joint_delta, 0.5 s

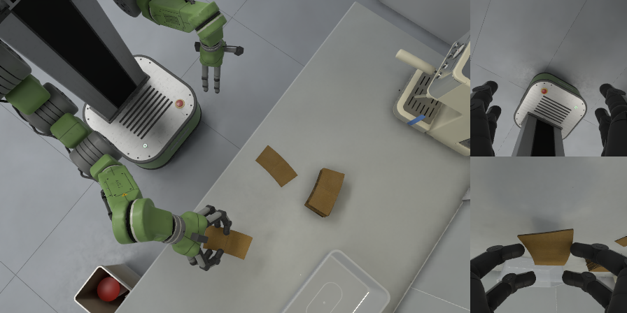R joints 6 18 53 64 152 125 28, 687 -198 889, 58 21 -79, -34 94 0, 52, tips 18 -35 133, 18 33 131, -18 24 129, -18 -24 129. L joints 2 -61 93 86 105 165 -139, 339 206 729, 0 0 -100, 48 -88 0, 126, tips 18 74 147, 18 -74 147, -18 -74 147, -18 74 147. Torso joints 486. Camera 695 -131 1702, -13 14 -98, 80 60 -2

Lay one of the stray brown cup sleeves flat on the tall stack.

R389607427434455426640484t500506498i500491498m500500500r500500500 L500500500500500500500500
